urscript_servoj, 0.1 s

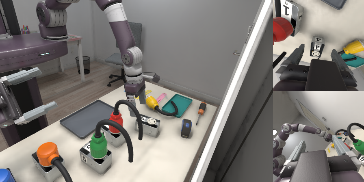R joints 18 35 65 72 -83 -104 49, 446 -90 289, 38 89 26, 76 -14 -63, 94. L joints 4 50 22 78 -4 18 -168, 555 225 107, 20 4 -98, -20 98 -1, 94. Torso joints 783. Camera 850 -260 512, -47 73 -50, 82 57 7
servoj([0.3191, 0.6167, 1.1259, 1.2587, -1.4464, -1.8228, 0.8598]) # right
rq_move(0) # right
servoj([0.0624, 0.8686, 0.3900, 1.3626, -0.0750, 0.3108, -2.9301]) # left
rq_move(0) # left
set_torso([0.783])

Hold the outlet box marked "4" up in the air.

servoj([0.0608, 0.8667, 0.3912, 1.3649, -0.0768, 0.3100, -2.9235]) # left
